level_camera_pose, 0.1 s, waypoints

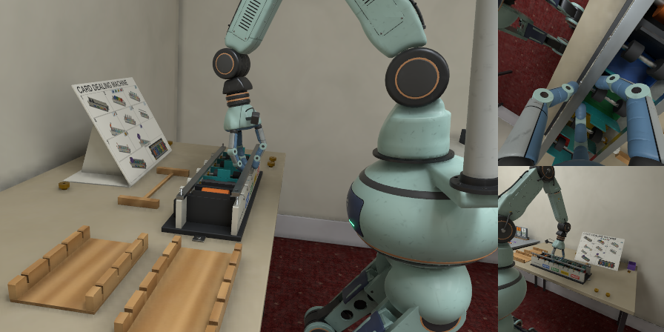R 20 263 929, 24 96 -12, -96 26 11, 34, tips 0 -12 149, 27 15 146, -27 15 146. Base. Camera 368, 2 28 96, 100 -7 0
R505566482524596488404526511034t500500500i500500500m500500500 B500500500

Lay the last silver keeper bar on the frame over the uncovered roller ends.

R505566482524596490404525512019t500507496i499495500m501496500
